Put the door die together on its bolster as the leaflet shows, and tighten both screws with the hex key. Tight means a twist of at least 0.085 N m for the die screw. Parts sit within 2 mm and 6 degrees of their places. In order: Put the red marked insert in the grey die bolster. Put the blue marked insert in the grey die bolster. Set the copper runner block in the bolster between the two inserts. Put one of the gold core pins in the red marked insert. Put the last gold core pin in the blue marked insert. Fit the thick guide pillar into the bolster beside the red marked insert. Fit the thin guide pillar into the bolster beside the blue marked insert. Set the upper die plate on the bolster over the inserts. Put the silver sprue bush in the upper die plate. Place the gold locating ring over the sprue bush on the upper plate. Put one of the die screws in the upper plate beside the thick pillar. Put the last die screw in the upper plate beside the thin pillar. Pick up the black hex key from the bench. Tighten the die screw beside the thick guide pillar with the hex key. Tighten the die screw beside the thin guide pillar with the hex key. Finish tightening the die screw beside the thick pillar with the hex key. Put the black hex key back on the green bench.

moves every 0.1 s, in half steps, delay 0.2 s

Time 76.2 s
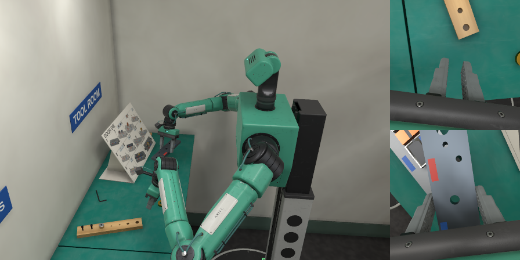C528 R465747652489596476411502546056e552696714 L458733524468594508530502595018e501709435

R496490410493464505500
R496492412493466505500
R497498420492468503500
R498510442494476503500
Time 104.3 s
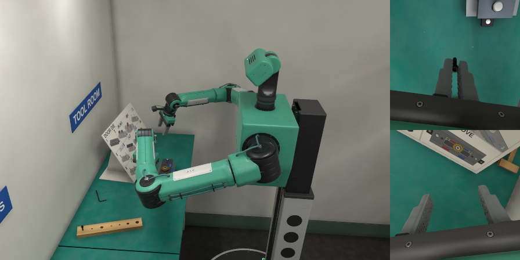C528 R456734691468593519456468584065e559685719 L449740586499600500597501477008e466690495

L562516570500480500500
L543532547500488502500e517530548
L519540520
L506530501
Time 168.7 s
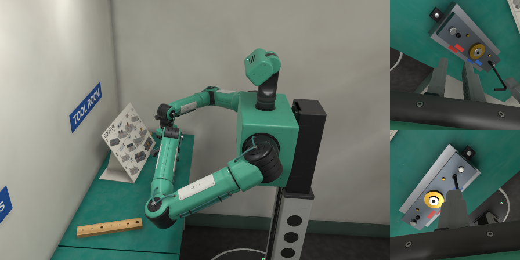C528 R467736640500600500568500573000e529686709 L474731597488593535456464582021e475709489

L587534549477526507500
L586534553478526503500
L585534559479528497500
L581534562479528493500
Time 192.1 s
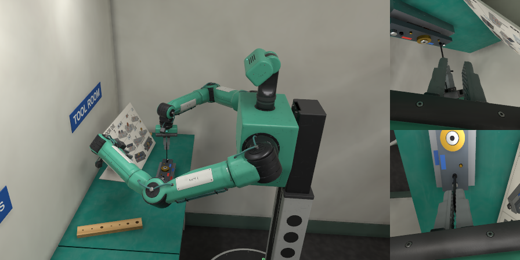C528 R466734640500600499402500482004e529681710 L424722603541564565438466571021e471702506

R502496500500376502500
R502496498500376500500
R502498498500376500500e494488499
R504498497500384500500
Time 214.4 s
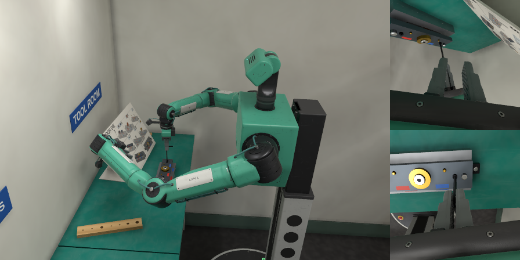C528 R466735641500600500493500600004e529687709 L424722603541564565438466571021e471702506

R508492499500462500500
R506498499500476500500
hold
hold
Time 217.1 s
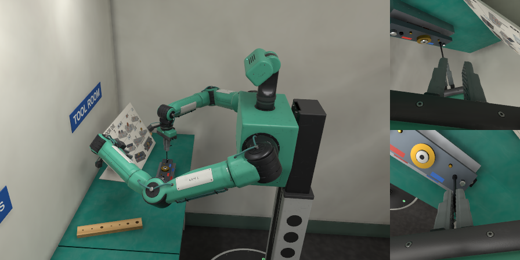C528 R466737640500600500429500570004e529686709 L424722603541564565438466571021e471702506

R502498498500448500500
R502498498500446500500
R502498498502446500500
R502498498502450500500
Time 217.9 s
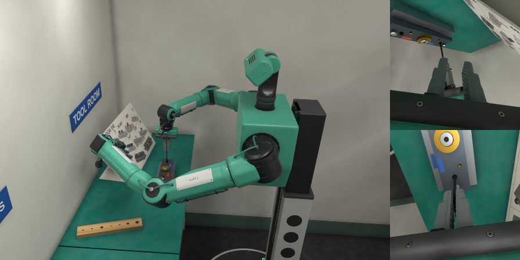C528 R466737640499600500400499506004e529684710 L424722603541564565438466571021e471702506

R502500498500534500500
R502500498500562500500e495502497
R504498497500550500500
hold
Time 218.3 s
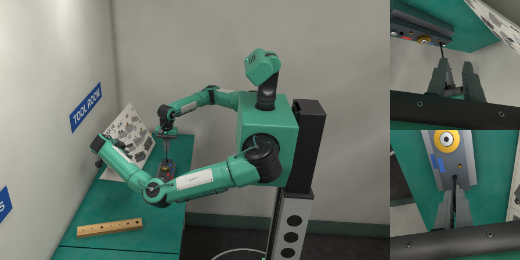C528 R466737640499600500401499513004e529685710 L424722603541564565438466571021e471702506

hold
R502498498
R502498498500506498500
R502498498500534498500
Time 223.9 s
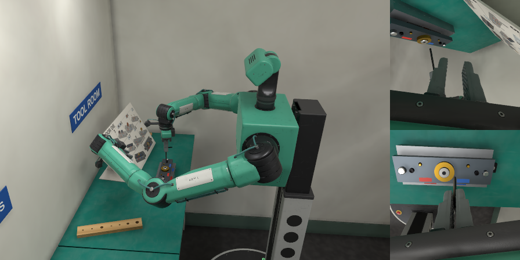C528 R466730626500600501479499598004e518689702 L424722603541564565438466571021e471702506

R502500437500470500500
R501500466500484500500
R502498486
hold
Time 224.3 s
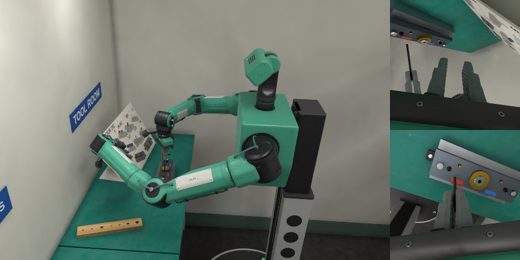C528 R466731608500600500451500587004e506693690 L424722603541564565438466571021e471702506

R502498500500500500500
hold
R500500498
R495508497
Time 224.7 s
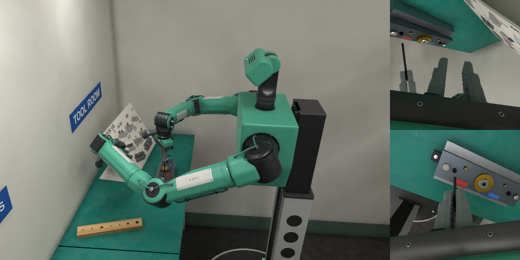C528 R466731606500600500449500586004e505693689 L425722603541564565438466571021e471702506

R491518493
R493520495
R499518496
R502512498
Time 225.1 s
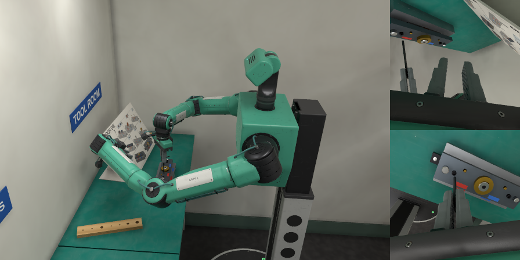C528 R465733606500600500449500586004e505694689 L424722603541564565438466571021e471702506

R504508497
R502506498
R502506498
hold
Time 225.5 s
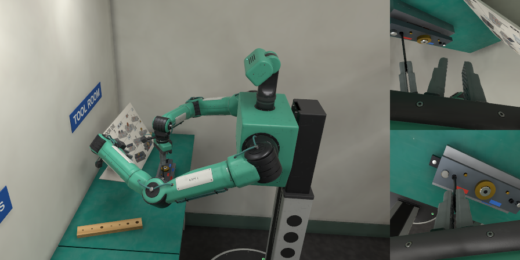C528 R464736606500600500449500586004e505695688 L424722603541564565438466571021e471702506

hold
R502500500500522500500e498498500
R502500500500540500500
R502500500500532500500
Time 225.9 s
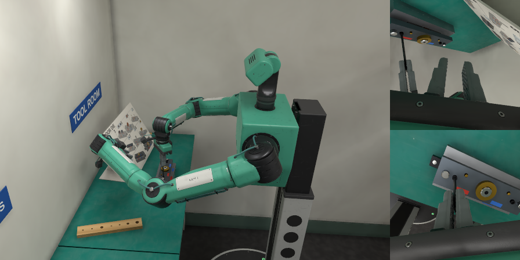C528 R464737606500600500449500586004e505695688 L424722603541564565438466571021e471702506

hold
hold
R502500500502526500500
R502500500502544500500
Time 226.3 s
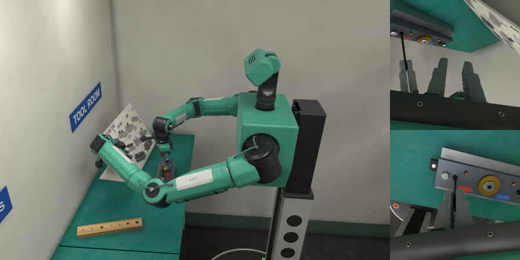C528 R464737606500600499465501594005e505696689 L424722603541564565438466571021e471702506

R502500500502534500500
hold
hold
R502500500500526500500
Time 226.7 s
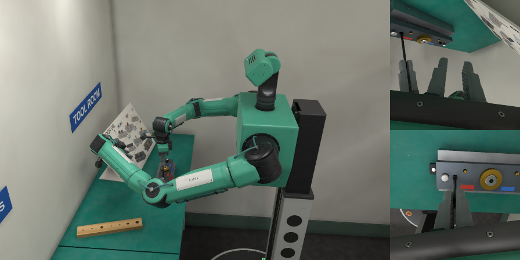C528 R464737606500600499484501599005e505697688 L424722603541564565438466571021e471702506

R502500500500544500500
R502500500502534502500
R502500500502516502500
hold
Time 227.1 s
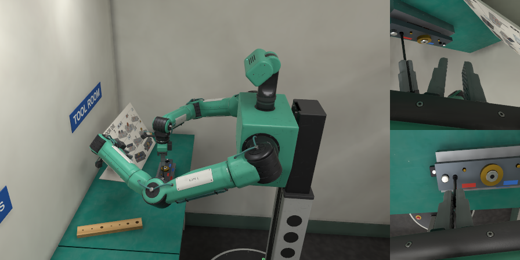C528 R464737606500600499500501600005e506698688 L424722603541564565438466571021e471702506

hold
R502500500502524500500
R502500500502542500500
R502500500502534500500
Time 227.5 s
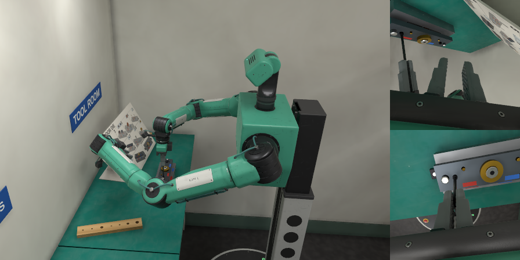C528 R464737606500600499506501600005e506698688 L424722603541564565438466571021e471702506

hold
hold
R502500500502526500500e494484503
R502500500502544500500e495480505
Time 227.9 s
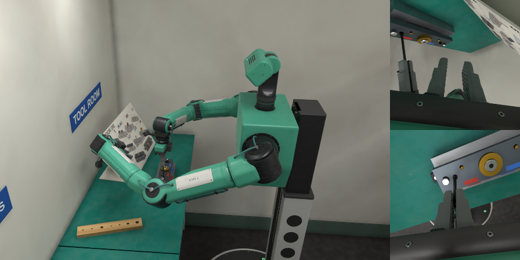C528 R464737606500600499525501597005e506699687 L424722603541564565438466571021e471702506

R502500502502536500500
hold
hold
hold
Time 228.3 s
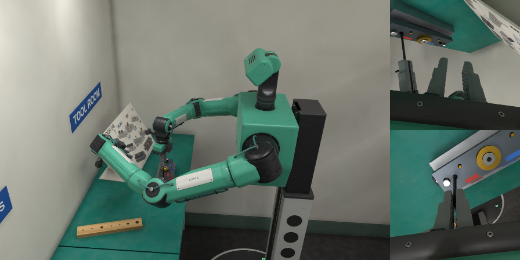C528 R464737606500600499543501590005e506697688 L424722603541564565438466571021e471701506

R502500500502536500500
R502500500502564500500
R502500500502552500500
hold
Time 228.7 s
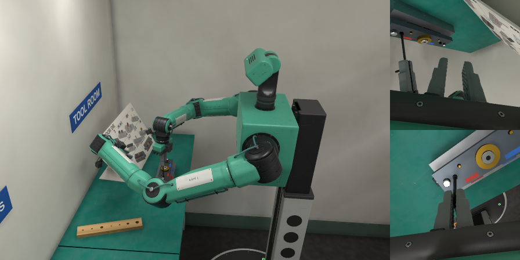C528 R464737606500600499551501586005e506697688 L424722603541564565438466571021e471702506

hold
hold
R502500500502456500500
R502500500502416500500
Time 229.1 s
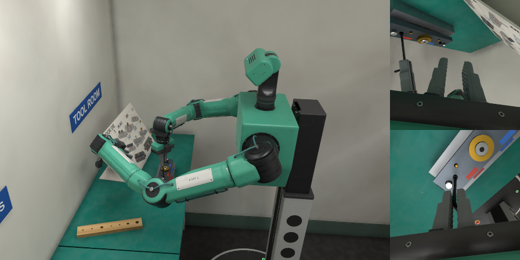C528 R464737606500600499568501573007e507699688 L424722603541564565438466571021e471701506

R504498499502432500500
R504496499502472500500
R504486499502494500500
R502474500502496500500
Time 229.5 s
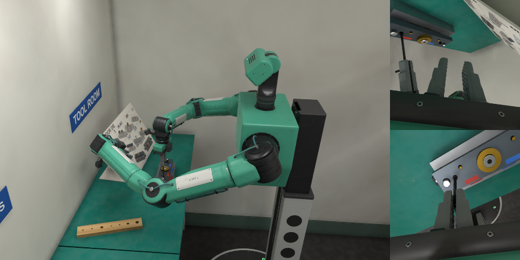C528 R464737606500600499535501594005e506696689 L424722603541564565438466571021e471702506

R500456500503480504500
R494444501503456506500
R488450504505428509500
R487470506508408511500
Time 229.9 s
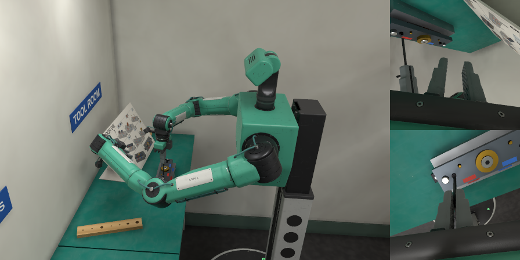C528 R464732606499600500528500596004e505694689 L424722603541564565438466571021e471702506

R487486508512398513500
R485490508514394512500
R485492506518394512500e497466510
R485492506520396511500
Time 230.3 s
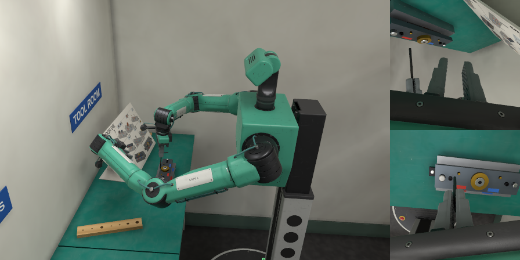C528 R461725608491600503468495595004e503687690 L424722603541564565438466571021e471702506

R485490508524396511500
R485490508525396509500
R487490508529396508500
R485490506531398508500 L506498499
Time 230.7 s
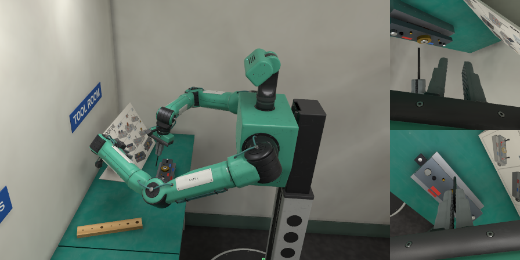C528 R458724610479598505413479546004e503681693 L424722603541564565438466571021e471702506

R487490506533400508500 L526498500
R487490506535406505500 L549496503
R491490505531424506500 L569496505
R492492503525444503500 L577496506
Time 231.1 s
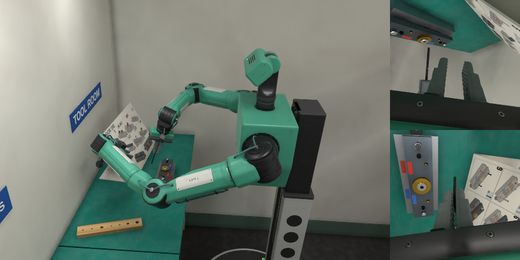C528 R454722612469595508408472471004e504675694 L426722603541564565438466571021e471703505

R496496501514468502500 L572496506e518534483
R500498498 L555496505
L531498502
hold
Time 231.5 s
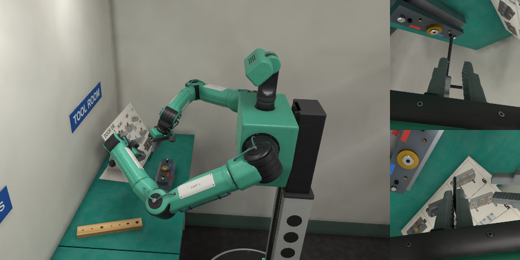C528 R452721613463592510430479432004e504671695 L441721605540564565438466571021e475710499

R502498498500500500500
hold
L502500500
L507508509498500498500
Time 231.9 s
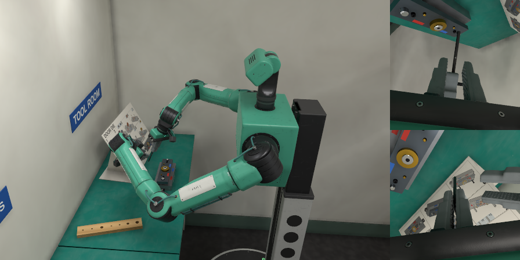C528 R452721613463592510431479431004e504671695 L444722605541564565438466571021e476712498

L513520520
L516526526498500498500
L518526526
L515520520
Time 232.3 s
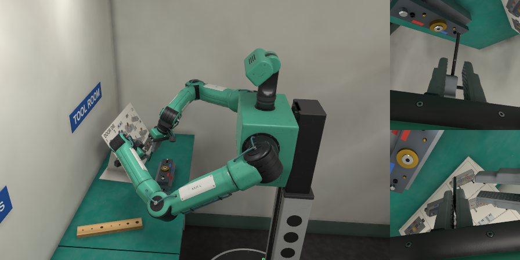C528 R452721613463592510431479431004e504671695 L445724607541564565438468572021e476712500

L514514514
L509506507
hold
hold
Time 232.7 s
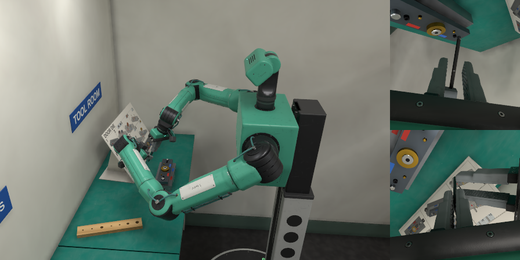C528 R452721613463592510431479431004e504671695 L448728612542564564438468572021e477714503

L502498498500500500478
hold
hold
hold
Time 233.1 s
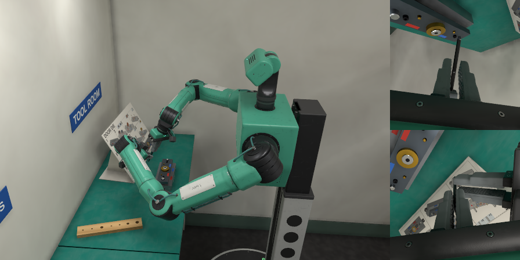C528 R452721613463592510431479431004e504671695 L448729613542564564438469572005e478714503

hold
hold
R502498498500500500520
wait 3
R508486497
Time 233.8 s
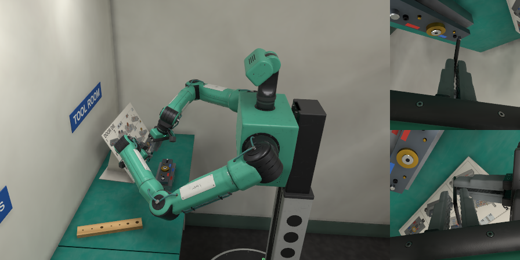C528 R452721613463592510431479431024e504671695 L448729613542564564438469572004e477714503

R516466496
R531446494
R548436494e503466508
R566444497
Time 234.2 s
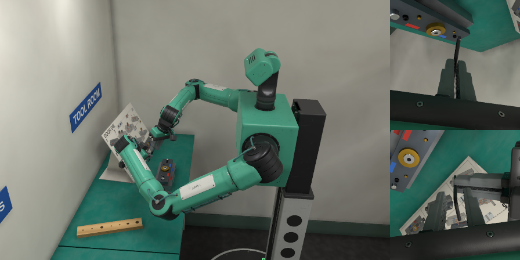C528 R453718613463592509431479431024e504670695 L448729613542564564438469572004e477714503

R577462504
R573478506 L493502495503504508500
R561486506 L476510487505512522500
R541492503 L456518476509520537500
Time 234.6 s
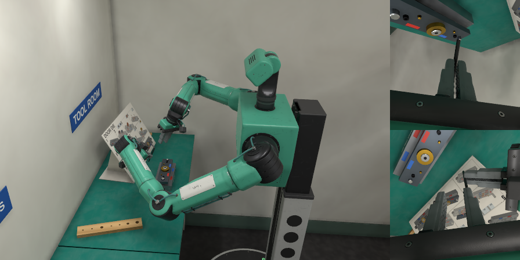C528 R466708612462592509431479431024e506664698 L448729613542564564438469572004e477714503

R520494499 L441522468511528549500
L433524465509532555500
L430524463508534557500
L433524465506536556500
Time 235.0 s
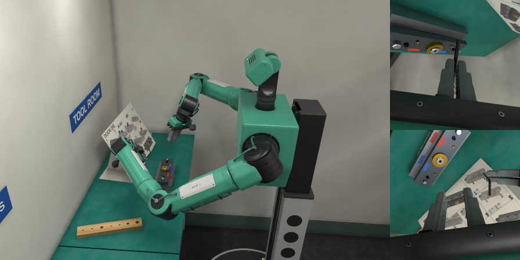C528 R474706613463592509431479431024e508663699 L440732609535570563457452577004e476712501

L433524465506538556500
L433526465504538556500
L430526463502538556500
L430524463497540555500
